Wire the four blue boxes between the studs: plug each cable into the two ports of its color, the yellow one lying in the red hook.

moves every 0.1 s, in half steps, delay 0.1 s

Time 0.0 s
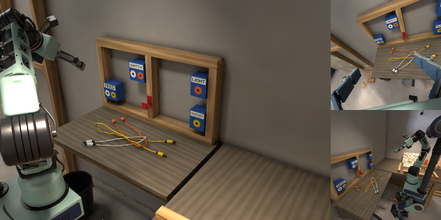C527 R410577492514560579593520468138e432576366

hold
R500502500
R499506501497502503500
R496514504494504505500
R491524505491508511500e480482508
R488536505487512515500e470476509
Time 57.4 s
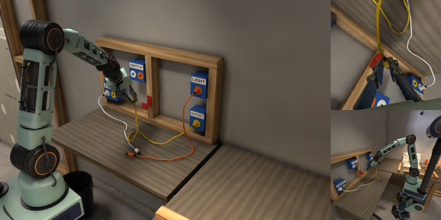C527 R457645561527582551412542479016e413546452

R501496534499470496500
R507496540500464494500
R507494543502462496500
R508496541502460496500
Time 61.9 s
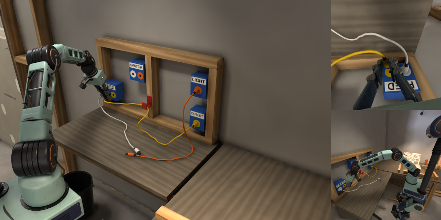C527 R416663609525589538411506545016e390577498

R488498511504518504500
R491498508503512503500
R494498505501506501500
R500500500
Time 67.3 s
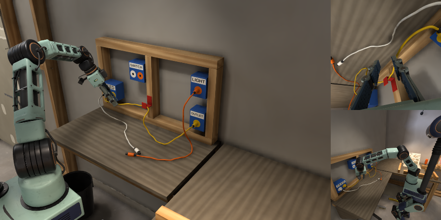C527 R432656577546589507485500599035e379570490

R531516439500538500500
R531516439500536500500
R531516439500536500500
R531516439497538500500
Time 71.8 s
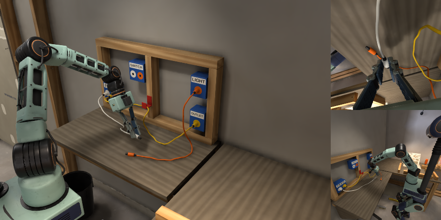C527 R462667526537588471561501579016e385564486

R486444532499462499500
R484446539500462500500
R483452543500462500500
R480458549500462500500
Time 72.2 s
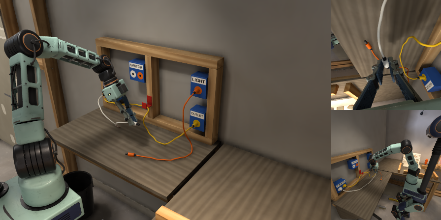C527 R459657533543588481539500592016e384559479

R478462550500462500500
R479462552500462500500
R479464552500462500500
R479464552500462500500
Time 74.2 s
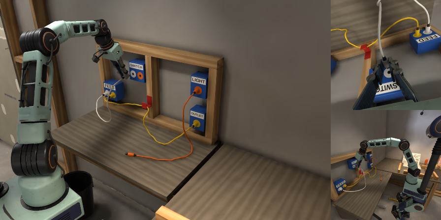C527 R446623587528589537420500560016e399557478

R499500501
hold
hold
hold
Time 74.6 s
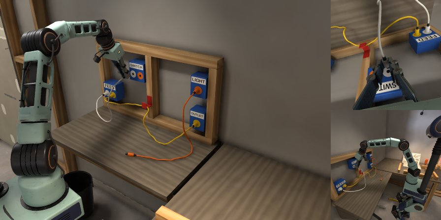C527 R447623587527589538419500559016e399557478

R510500505
R518500511501500499500
R518500513
R514500512
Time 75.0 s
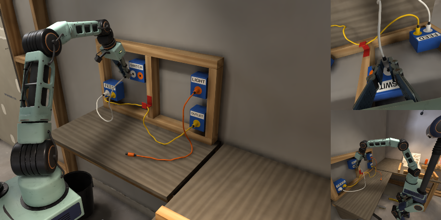C527 R449623588528588538419500559016e400558479

R512500516
R513500518
R518500519
R522500521
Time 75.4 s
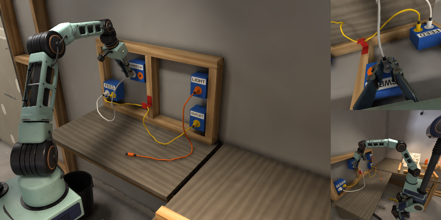C527 R451623591528588538419500559016e402561483

R526500522501500499500
R530502527
R527502521
hold
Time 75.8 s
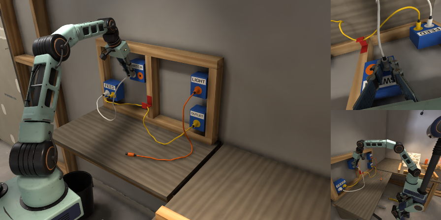C527 R452623594526590536419500558016e405564487

hold
R518502513
R511502509
R504502502
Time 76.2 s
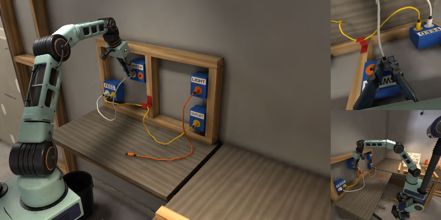C527 R452623594526589536419500558016e405564487

R502502496
R500502494
hold
hold
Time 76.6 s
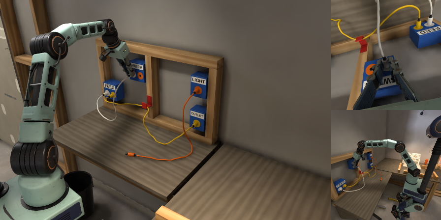C527 R452623593528588539419500558016e403562484

R500500500500500500500
hold
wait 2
R499500499500500500519
hold
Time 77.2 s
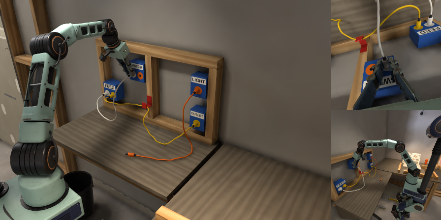C527 R452623593528588539419500558016e403562484

hold
hold
R500498500
R495486486
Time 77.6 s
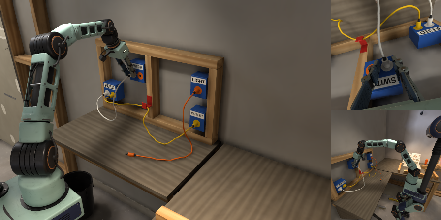C527 R452623593528588539419500558035e403561484

R486472467500496500500
R487478444500484500500
R494498429497472500500
R505520425497466500500
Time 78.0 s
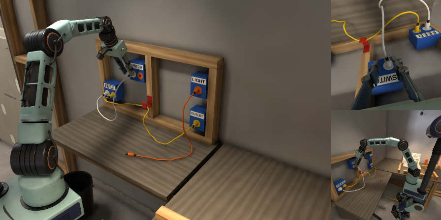C527 R450619587526588540416500554035e402556476

R507532431500462500500
R513538437500462500500
R514540438499462501500
R514540441499462501500
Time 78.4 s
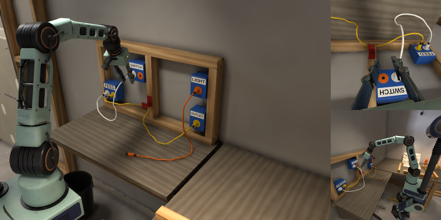C527 R452625571515588546404501529035e406548461

R514542441499460501500
R515540443499460501500
R515540443497460500500
R512542442499460499500
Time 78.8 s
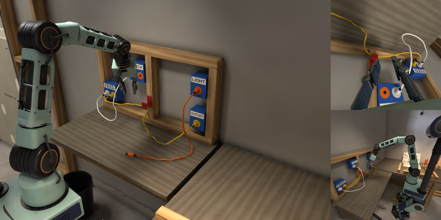C527 R455634558500588548400500500035e411547454

R512542442500462500500
R514542444500462500500
R515542443499460501500
R514542441497460500500
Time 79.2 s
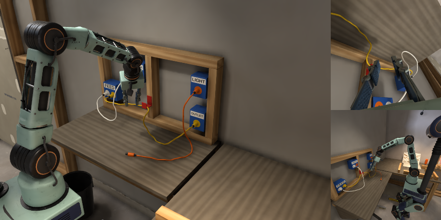C527 R458643546487588546404500471035e416547452

R514540444499460499500
R512542445500460500500
R514542444500460500500
R514542444499462499500e532516517
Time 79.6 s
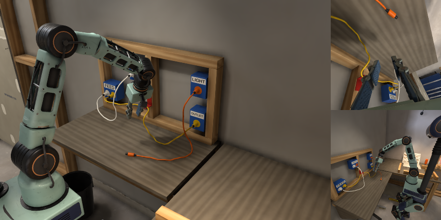C527 R462652534473588540417500444035e423549454

R512540445497462500500
R511542449499460501500
R512548448500462500500
R506552454500462500500
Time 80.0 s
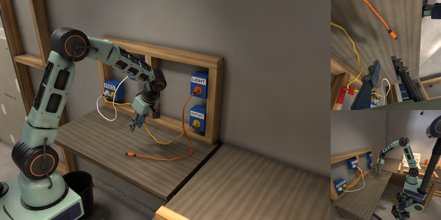C527 R465661522462588530437500422035e431553457

R502554460499462499500
R500556473499466499500
R495552486500470500500
R493544495500478500500
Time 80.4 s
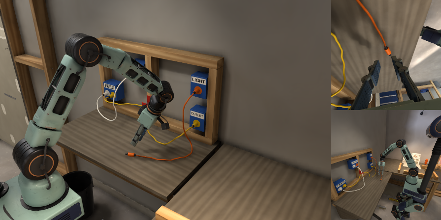C527 R466673513456588519461500408035e439558461

R493536501499484499500
R496522501499490499500
hold
hold
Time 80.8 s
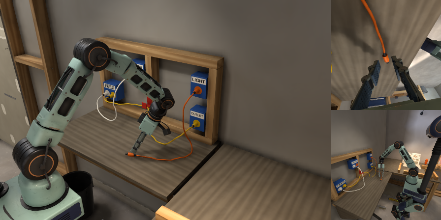C527 R464681513453588512474500403035e443563465

R493512501
R487526504
R484530504
R484530504
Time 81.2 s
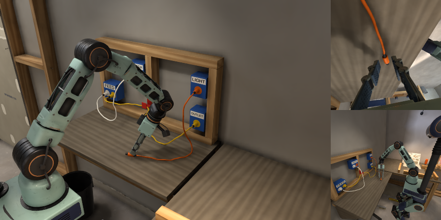C527 R463683513454588513474500403035e443563465

R487524504
R493516504
R496508501
hold
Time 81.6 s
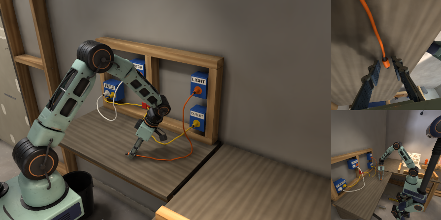C527 R461689514454588513474500403035e445565467

hold
hold
R500500500500500500464
hold
hold
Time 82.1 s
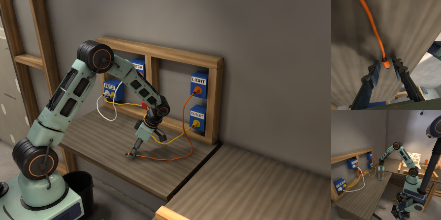C527 R460689514454588513474500403034e445565467

hold
hold
hold
hold
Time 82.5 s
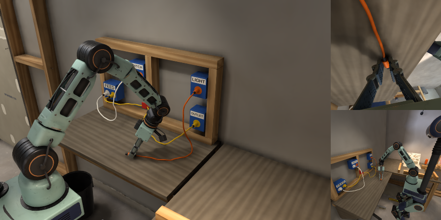C527 R460689514454588513474500403016e445565467

hold
R500486500500504500500
R500464500500510500500
R500444497500518500500
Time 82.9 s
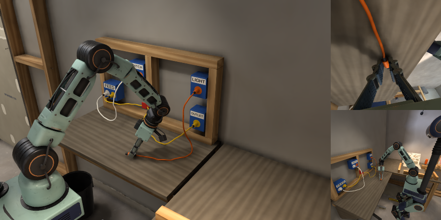C527 R460688514454588513473500404016e444564467

R499434499500528500500e457460471
R498432504500534500500
R495434510500536500500
R498434515499538501500
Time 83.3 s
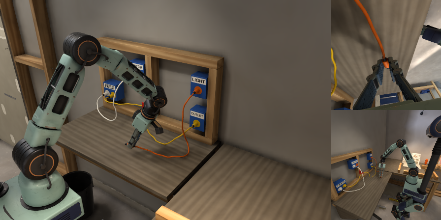C527 R460675514458588522455500411016e436556460

R496436522500538503500
R495442529501538501500
R496446537500538500500
R494448544500538500500
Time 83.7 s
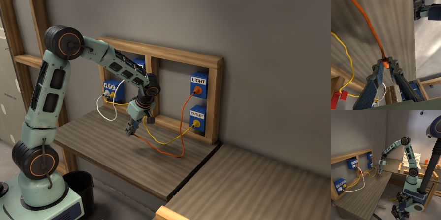C527 R459661519465588533431500428016e426549453

R492454548500538500500
R492458551501538499500
R494460552501536499500
R493462555501538501500
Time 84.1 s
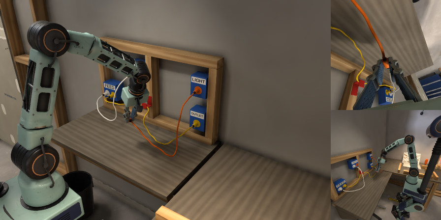C527 R457651529476588541413500450016e417546448

R492462556501538501500
R492462556501538499500
R492462556501538499500
R492464556500538500500
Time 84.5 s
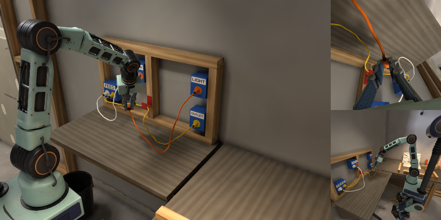C527 R455641542491588547402500480016e411545447

R493462558500538500500
R492462556501538501500
R490462558501540501500
R495464559501540499500
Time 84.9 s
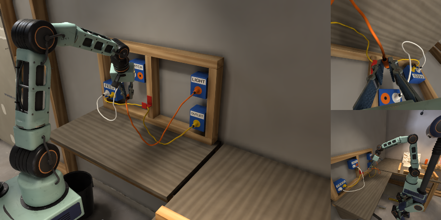C527 R453634553502588547400500505016e409545449

R498466559501538499500
R500468559501538501500
R506472560501538501500
R510478558501534499500
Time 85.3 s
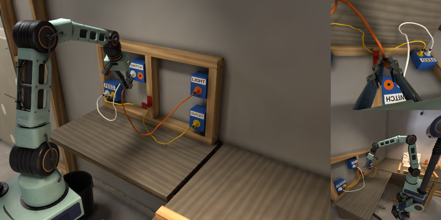C527 R452626567517588544407500537016e407548459

R512484551501530499500
R515490543500524500500
R518496532500518500500
R515500522503512500500
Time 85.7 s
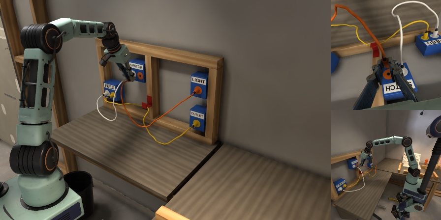C527 R455623578526588539417500555016e406553470

hold
hold
hold
hold
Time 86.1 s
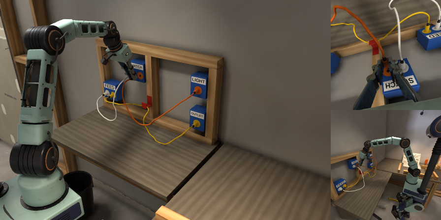C527 R456623580528588539419499558016e406553471

R500500500497500500500
hold
R506502503500502500500
R515502508500504500500
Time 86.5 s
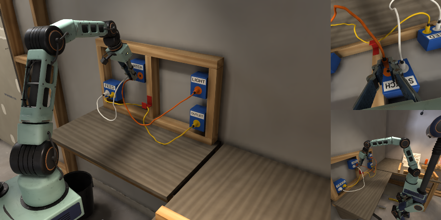C527 R456623580528588538419500558016e406554472

R519502512
R515502513500502500500
R512500513
R512500516
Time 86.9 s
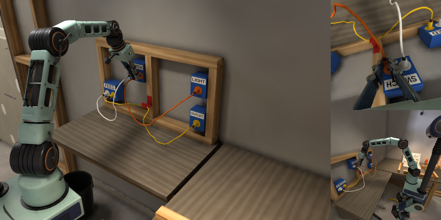C527 R460623582528588537420500560016e407556475

R513500518
R522502526
R530502532
R537500540
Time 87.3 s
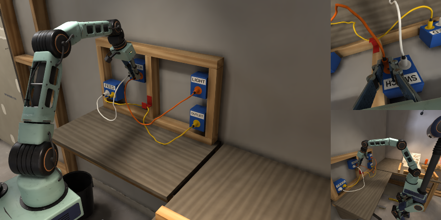C527 R460623583527590535420500561016e409558479

R541500541
hold
hold
hold
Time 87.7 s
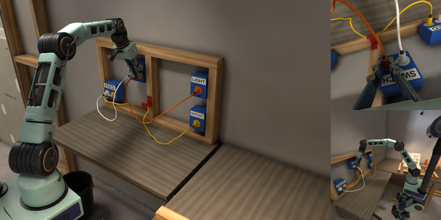C527 R462623587526590536419500559016e411561482

hold
R518504511
R512504508
R506504500
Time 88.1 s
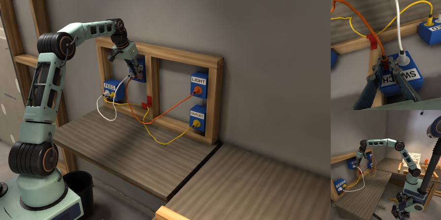C527 R462623587526589537419500559016e411560481

R503504494
R502504493
hold
hold
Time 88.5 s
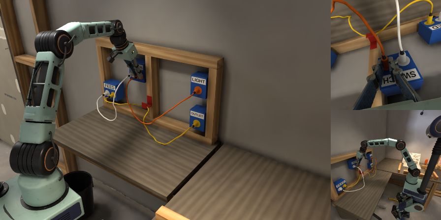C527 R462623587528588539420499560016e410558479

hold
hold
R500500500500500500500
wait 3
R499500499500500500519
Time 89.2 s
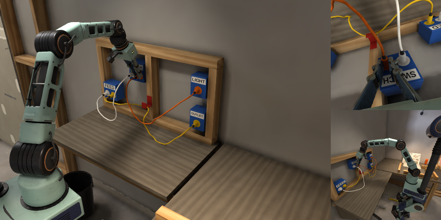C527 R462623587528588539420499560016e409558479

hold
hold
hold
R501498499
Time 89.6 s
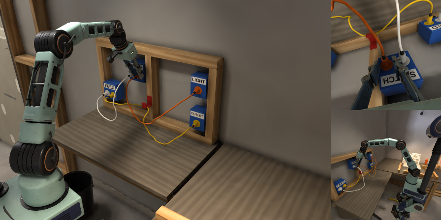C527 R462623587528588539420499559035e409558479

R498488491499502501500
R492474483
R480462469
R469456458
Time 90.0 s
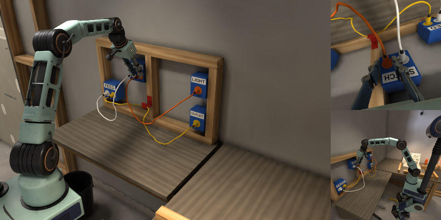C527 R461619584528588538420499560035e409557477

R460456447
R453462440
R454470439
R457476444
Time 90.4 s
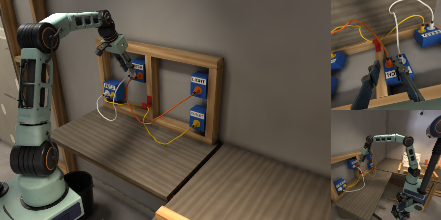C527 R451609570528588539420499560035e403548460

R465484453
R472488463
R483494478
hold
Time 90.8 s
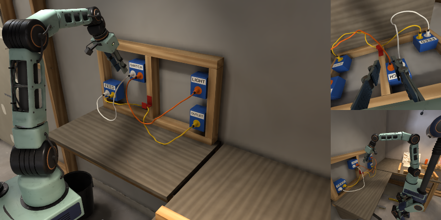C527 R445607562528588539420499560035e402545452

hold
hold
hold
hold
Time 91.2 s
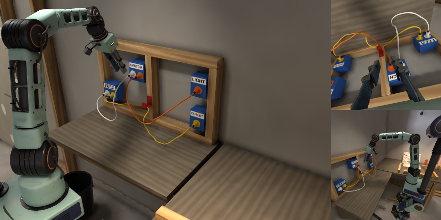C527 R445607562528588538420499560035e401545451

hold
hold
hold
hold
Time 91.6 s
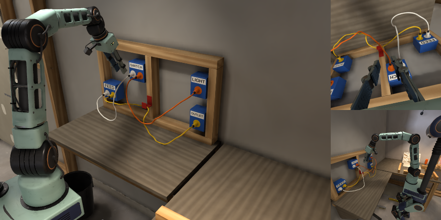C527 R445607562528588538420499560035e401545451

hold
hold
hold
hold
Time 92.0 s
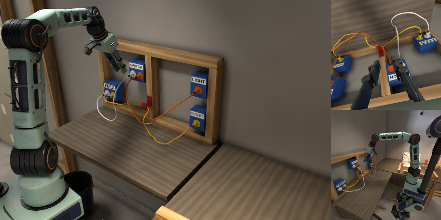C527 R445607562528588538420499560035e401545451

done
